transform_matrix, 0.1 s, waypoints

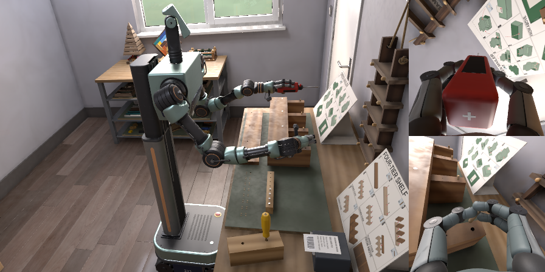R 655 -45 954, 41 84 -34, 89 -30 33, 0, tips 0 -8 129, 12 2 128, -12 7 131. L 590 271 1086, 100 -2 1, 2 65 -76, 35, tips 0 25 144, 12 -28 147, -12 -27 147. Base. Camera 513 -1400 1784, -22 83 -51, 98 20 -10
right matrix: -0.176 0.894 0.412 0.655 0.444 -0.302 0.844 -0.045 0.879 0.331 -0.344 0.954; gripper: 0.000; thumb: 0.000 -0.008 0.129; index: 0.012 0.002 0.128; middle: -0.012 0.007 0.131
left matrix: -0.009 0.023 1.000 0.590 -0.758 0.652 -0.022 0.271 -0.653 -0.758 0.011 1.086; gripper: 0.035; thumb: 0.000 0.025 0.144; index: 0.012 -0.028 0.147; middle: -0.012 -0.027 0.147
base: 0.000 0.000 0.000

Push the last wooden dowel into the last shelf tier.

right matrix: -0.195 0.886 0.421 0.654 0.419 -0.312 0.853 -0.054 0.887 0.343 -0.310 0.954; thumb: 0.000 -0.003 0.126; middle: -0.012 0.001 0.127
left matrix: -0.010 0.022 1.000 0.590 -0.757 0.653 -0.022 0.270 -0.653 -0.757 0.010 1.086; gripper: 0.021; thumb: 0.000 -0.009 0.127; index: 0.012 0.001 0.136; middle: -0.012 -0.001 0.138
base: 0.000 0.001 0.000
